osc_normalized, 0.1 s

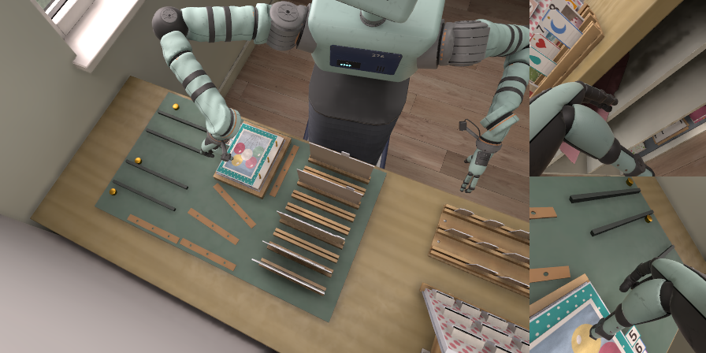R 450 -354 852, -1 27 -96, 7 -96 -27, 30, tips 13 9 107, 13 66 92, 5 37 62. L 287 383 720, -1 0 -100, -100 0 1, 81, tips 13 10 103, 18 -89 104, 3 -90 105. Base. Camera 839 -5 1832, -34 -19 -92, -26 96 -10

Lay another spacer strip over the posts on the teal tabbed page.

[0.107, 0.053, 0.008, -0.033, -0.003, 0.110, 0.24, 0.000, 0.008, -0.008, -0.003, -0.008, 0.001, 0.000, 0.000, 0.000, 0.000, 0.000, 0.000, 0.000, 0.000, 0.000, -1.00, 0.000, 0.000, 0.000, 0.000, 0.000, 0.000, 0.000, 0.000, 0.000, 0.000, 0.000, 0.000]
